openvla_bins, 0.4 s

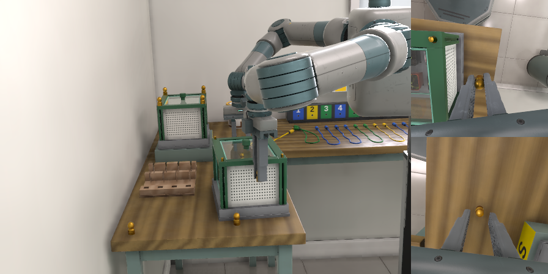R 141 40 1935, 5 97 25, -100 5 2, 37. L 147 102 1327, 4 97 26, 25 24 -94, 17. Base. Camera 586, -5 -97 -25

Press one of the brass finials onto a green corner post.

128 128 128 128 128 128 73 124 78 175 128 128 128 0 128 128 128
